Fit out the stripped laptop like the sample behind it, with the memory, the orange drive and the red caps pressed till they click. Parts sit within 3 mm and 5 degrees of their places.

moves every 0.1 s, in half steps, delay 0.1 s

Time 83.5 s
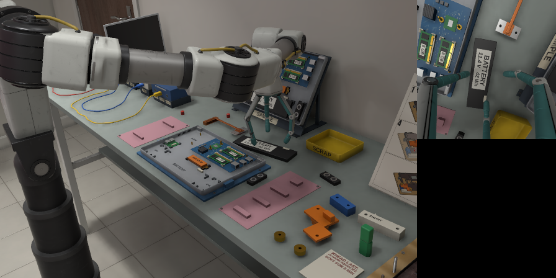C528 R533663555500600500584500554093t500447700i546527700m454526700e504581470

hold
hold
hold
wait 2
R494502497500496500500
R490508496500490500500
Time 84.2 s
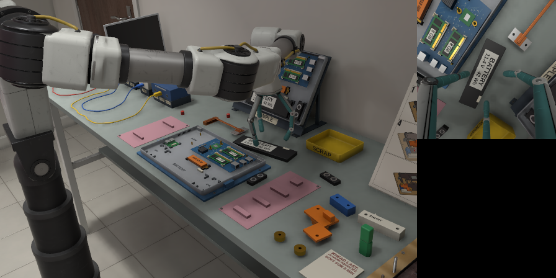C528 R532662555500600500571500570093t500447700i546526700m454526700e504581470

R487518493500486500500
R487526493500486500500
R489530495500490500500
R494528497
R496518499
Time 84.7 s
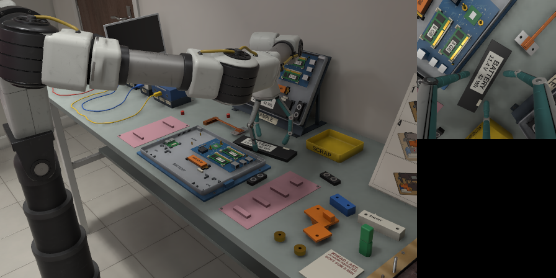C528 R530666554500600500566500575093t500447700i546526700m454526700e504583469

hold
hold
Rt500503500i498499500m502499500
Rt500508500i493496500m507496500
Rt500512500i490494500m510494500
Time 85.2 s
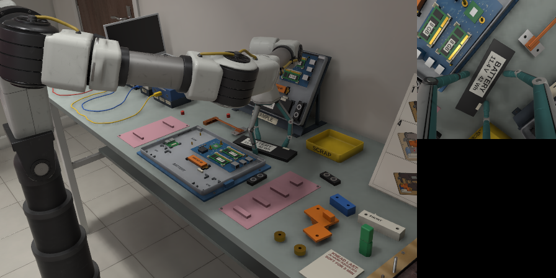C528 R530669554500600500565500576090t500449700i545526700m455526700e503584469

Rt500512500i490494500m510494500
Rt500503499i496498499m504498499
Rt500507498i492495498m508494498
Rt500513497i486490497m514490497
Rt500515497i487490497m514489497
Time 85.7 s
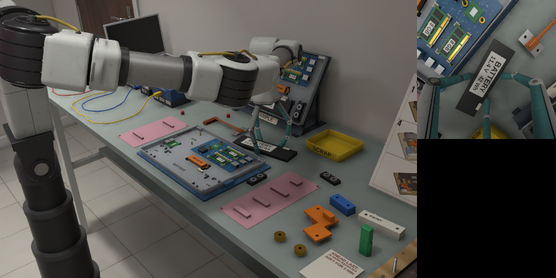C528 R530669554500600500565500576072t500456699i536522699m464522699e503584469

Rt500519498i488488498m513488498
Rt500518498i491488498m509487498
Rt500517498i492487498m507487498
Ri493486498m506486498
hold
Ri494486498m506486498
hold
R497494500i495486498m505486498
R496474502
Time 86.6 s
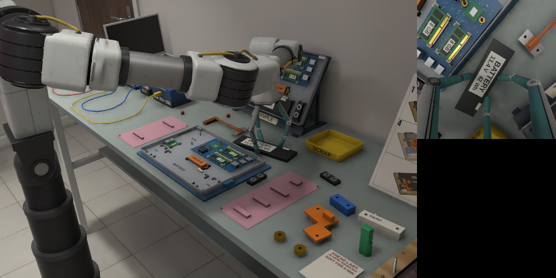C528 R530669554500600500565500576064t500456699i530520699m470520699e504584469

R490450499i496486498m504486498
R460434490499504501500
R424432475496508504500
R387446461493510507500
R362462451492512509500
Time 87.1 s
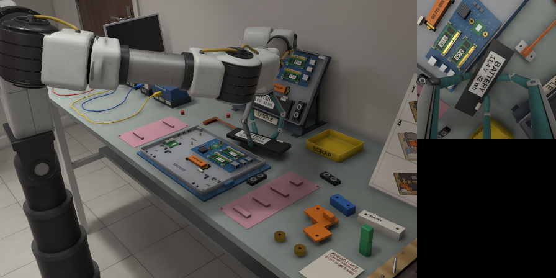C528 R524660552499600499567501574064t500456699i530519699m470519699e505581466

R347476445490514510500
R340486444487514510500
R340494444487516510500
R340500444487516510500
R343506444489516509500
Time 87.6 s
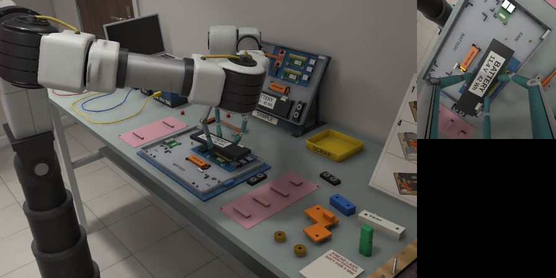C528 R494657542493600494573510567064t500456699i530519699m470519699e506582458

R352512447489514509500
R377518457492510509500
R409524468493508507500i497486498m503486498
R446518481
hold
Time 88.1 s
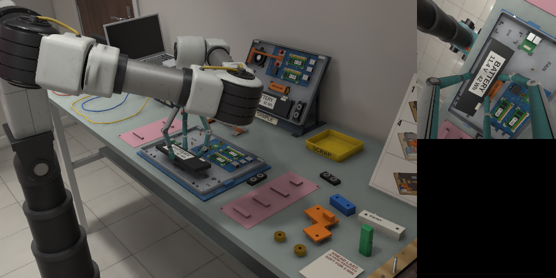C528 R470660533487599489578517560065t500456699i531519699m470519699e504588456

R489502497
hold
hold
hold
R499506501497500503500
R500514503496500504500
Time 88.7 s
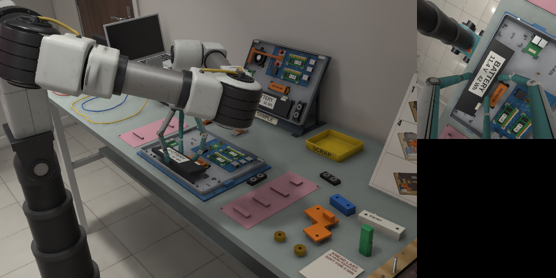C528 R468662532486598488578518560065t500456699i531519699m470519699e504590456

R500520503
R500520503
R499514501
Rt500514498i496492499m504492499
Rt500505500i499497500m501497500
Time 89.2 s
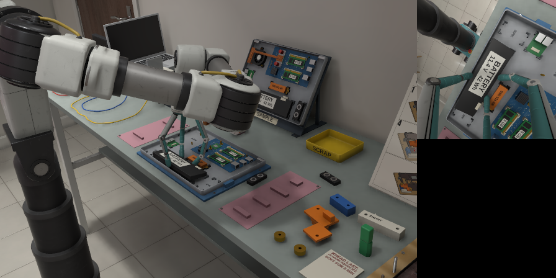C528 R468666532484598487578521559065t500455699i531519699m470519699e503591456

Rt500499500i501500500m499500500
Rt500499500i502500500
R497498500t500499500i502501500m498500500
Rt500498500i503501500m497501500
Rt500495500i506503500m493503500
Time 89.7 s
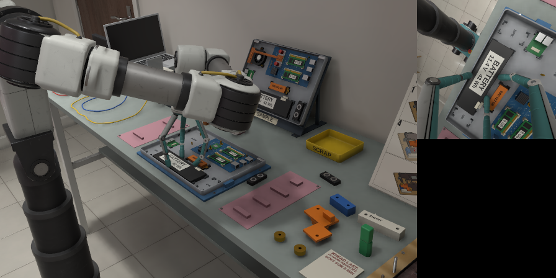C528 R468666532484598487578521559068t500454700i532520699m468520699e503591456

Rt500497500i508504500m492504500
Rt500501500i507503501
Ri506503501m494504501
Ri505502501m494504501
R499500501i505502501
Ri505502501m495505500
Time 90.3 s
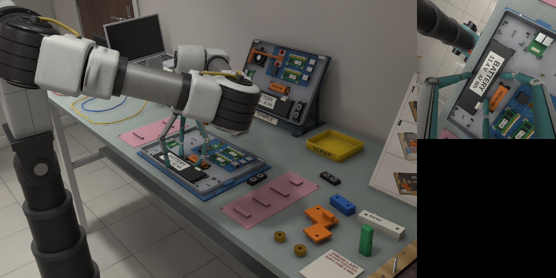C528 R468665532484598487578521559080t500452700i540523699m460521700e503591456

hold
Rm495506500
Ri505503501
Rm495506500
R500496500m495507500
R501478501499502499500
R513458501500508497500i501501500m499504500
R545450502505534491500t500505500i491495499m508497500e511480466
R583454500512562487500t500510499i484491498m515491499
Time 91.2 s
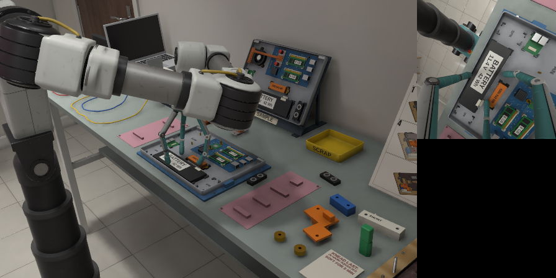C528 R469662532484598488579520557085t500452700i543525700m458526700e504590456

R613462498518584484500t500513498i482489497m519488497
R630468497521596487500t500499500i502501500m497501500
R634472499524600490500t500495501
R636474500525602494500t500498501i506504502m493503502
R636474500527602498500t500500501i502501500m498501500
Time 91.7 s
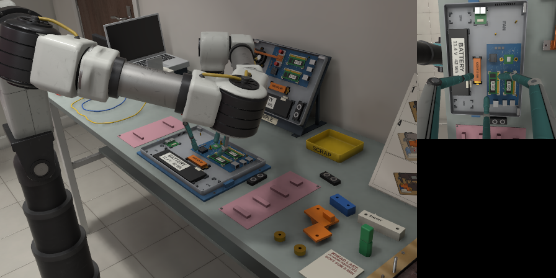C528 R494655533492599509600508500070t500458699i536520699m464521699e505586438

R636476500528602502500t500502500i499500500m501499500
R634478501530602509500
R632480504531602513500t500502499i498499500m502499500
R629482507533600518500t500505499i494497499m506497499
R626484513536598520500t500502500i499499500m502499500
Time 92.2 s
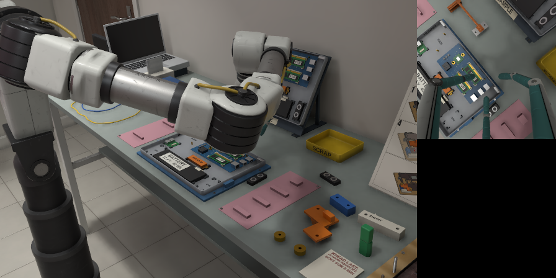C528 R519651535499596530581518444066t500461699i534520699m466520699e503586427

R622488517537596525500t500502500i497498500m503499500
R616490523539594529500t500507499i492495499m508495499
R614494526540592533500t500501500i498499500m502499500
R612496530542590537500t500506499i493496499m507496499
R608498535545586543500t500498501i503502501m497502501
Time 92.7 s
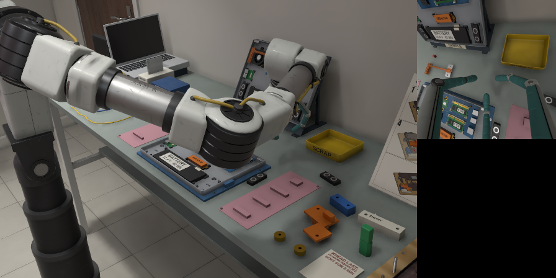C528 R546649541508585553521550416051t500467699i527516699m473516699e500591422

R607502539545584546500t500500501i501501501m499501501
R604504542546580550500
R601506545548578554500t500502500i499499500m501499500
R600506546549574558500t500504499i495497499m505497499
R599506547549572561500t500502500i498499500m502499500
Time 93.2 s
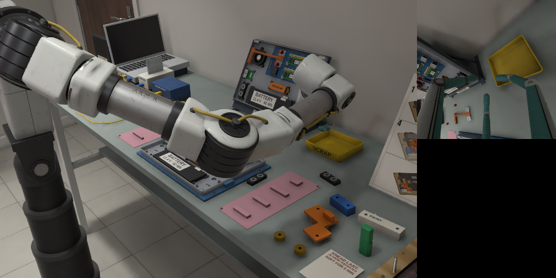C528 R565648549514571569464569437051t500468699i528516699m472516699e499598428

R597508549551568563500t500502500i497498500m503498500
R594508549551564565500t500507499i492495498m508495498
R586508543548554560500t500501500i499499500m501499500
R572506538541544553500i502501501m498501501
R547504526528530535500
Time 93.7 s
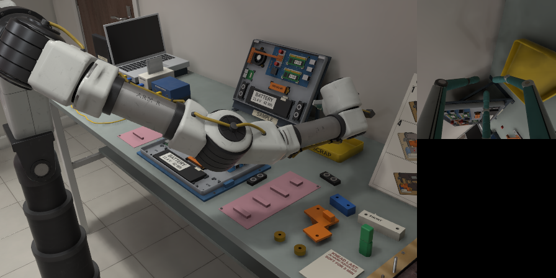C528 R585649558520552583418556485038t500473699i522512698m478512699e497606445

hold
Rm499501500
hold
hold
R496496502500500500500
hold
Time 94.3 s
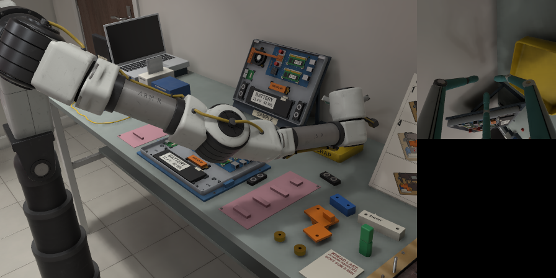C528 R590649561522546586412547498044t500471699i524514700m475515700e496606454

hold
R490496485488506489500
R480498469476510479500
R469498448463518467500
R458498437455520460500
R448502428447520457500e523434381
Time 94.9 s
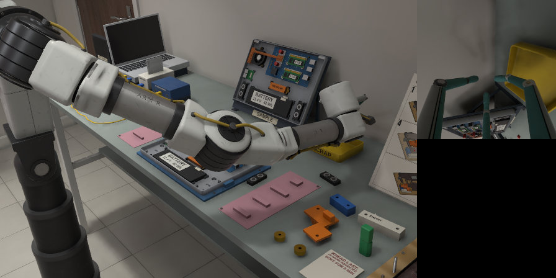C528 R589650557530553579415553497044t500471699i524514700m475515700e496606443

R443506418441520460500
R446506406436518466500
R453504396432516479500
R458504393432510496500
R462504395435504516500
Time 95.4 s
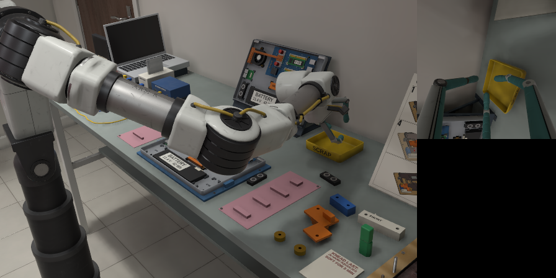C528 R579653537554570547430568479044t500471699i524514700m475515700e500592423

R464506396438498535500
R465508400443494554500
R467508405448490566500
R468510409452488573500
R470514421459490569500
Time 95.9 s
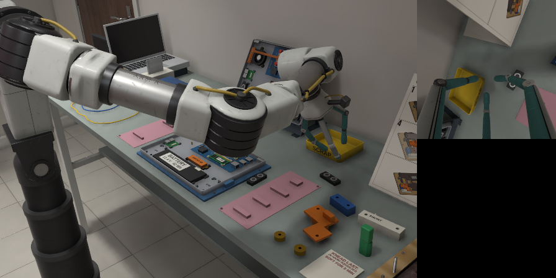C528 R573657517535592518418540458044t500471699i524514700m475515700e503586426

R476524441470492554500
R482526464481496534500
R488520480
R494508492496498507500
hold
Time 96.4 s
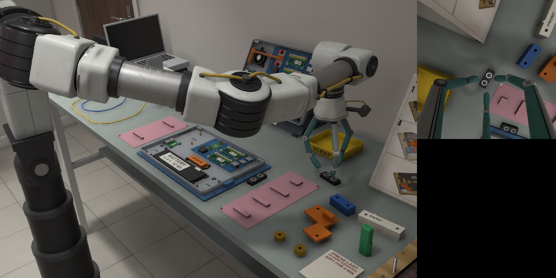C528 R566662504501600500414501450044t500471699i524514700m475515700e506583437

hold
hold
R496498502
hold
hold
hold
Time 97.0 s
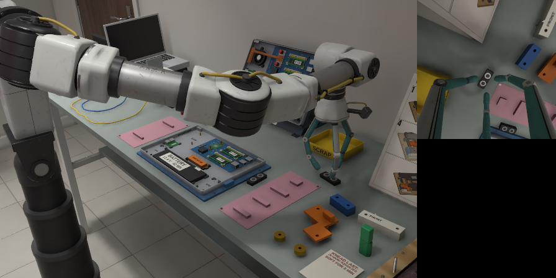C528 R566662504500600500414500449044t500471699i524514700m475515700e506583438

hold
R496512499500502500500
R496526496500504500500
R496536496
R496534496
R496524499
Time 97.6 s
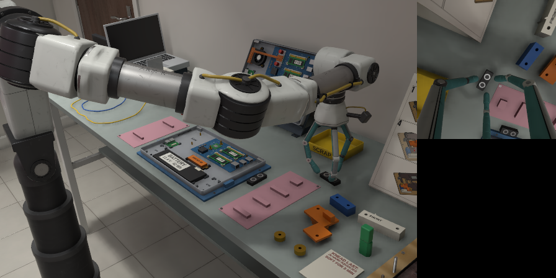C528 R566666504500600500413500450044t500471699i524514700m475515700e505585438

hold
hold
Rt500502500i497499500m503498500
Rt500508500i492496500m507495500
Rt500511500i489494500m511494500
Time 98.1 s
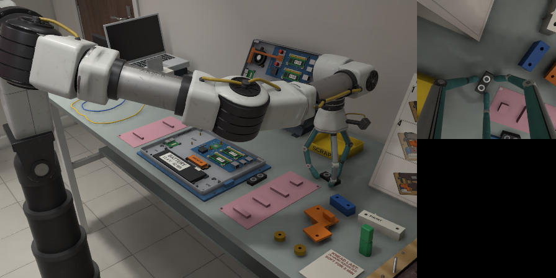C528 R566669503500600500413500451043t500471699i524514700m476514700e505586438

Rt500511500i489494500m511494500
Rt500499500i495497500m501500500
Rt500502499i498497499m502498499
Rt500507498i495494497m506494497
Rt500512497i489492495m512492495
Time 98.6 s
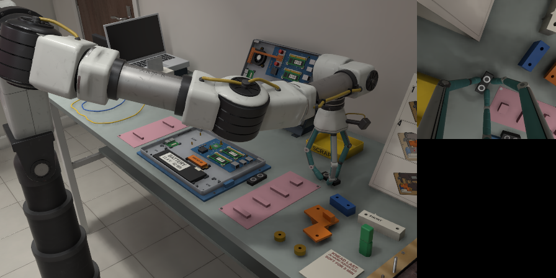C528 R566669503500600500413500451026t500477700i514510700m484510700e505586438

Rt500512497i488491495m512492496
Rt500512496m508493497
Rt500512497i493492497m507493497
Rm506493497
hold
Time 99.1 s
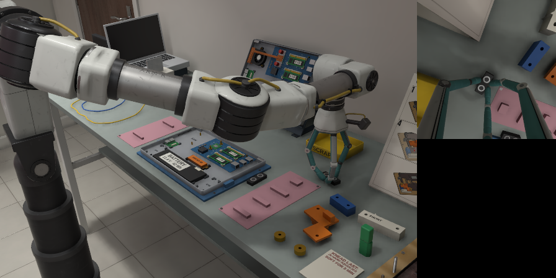C528 R566669503500600500413500451017t500479699i508509698m492509698e505586438

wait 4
R497496500
hold
hold
R497472500
R490450502500496500500i495491497m505492498
R459434499500476500500
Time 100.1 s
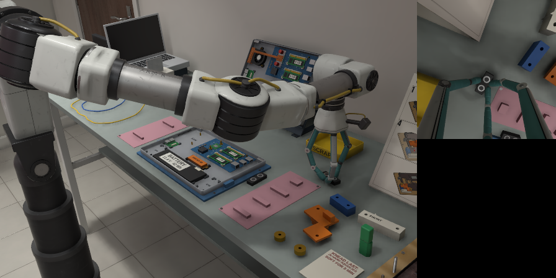C528 R566669503500600500413500451017t500479700i508509698m492509697e505586438

R419436500500452500500
R380450498500426500500
R353464497500410500500
R337478496501400501500
R329486497501396501500
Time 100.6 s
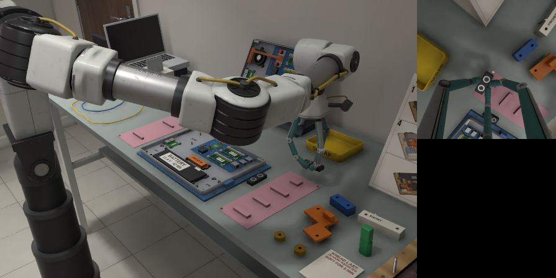C528 R551658503501600500433501426017t500478700i508508698m492508698e504583427

R327492498500394503500
R327498498500394503500
R327502498499394501500
R329508497500396500500
R332510496501398501500i496491497m504491497
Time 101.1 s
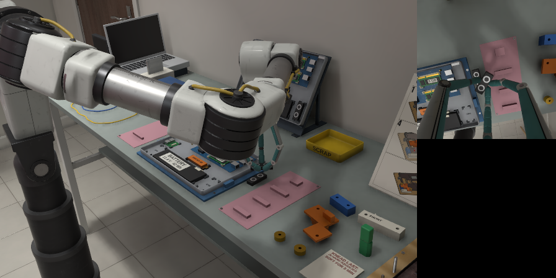C528 R516657503502600501505501400017t500478700i508508698m492508698e500583414

R342514498500402503500
R370518497500420503500
R404522499499440501500
R442518500500464500500
hold
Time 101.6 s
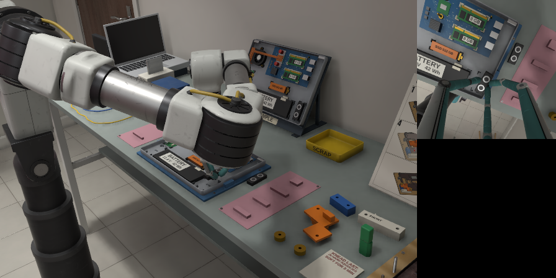C528 R491660503501600502555501417017t500478700i508508698m492508698e500585414

hold
hold
R497498500
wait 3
R497502500503500500500
R499506499507500498500
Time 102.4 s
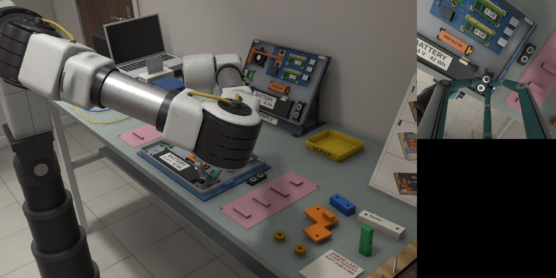C528 R487662503501600502562501421017t500478700i508508698m492508698e499586414

R500512497508500500500
R499516499
R499518499
R497518500
hold
